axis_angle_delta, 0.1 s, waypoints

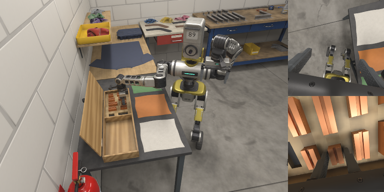R 339 -464 868, 0 0 -100, -90 -43 0, 36. L 444 139 1227, 0 0 -100, 0 -100 0, 110. Base. Camera 1338 53 1793, -74 -26 -62, -29 96 -5

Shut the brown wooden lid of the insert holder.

right position: 0.0 0.0 0.8; rotation: -0.82 0.32 0.47 0.2
left position: 0.0 0.0 0.0
base: 0.0 0.0 0.0
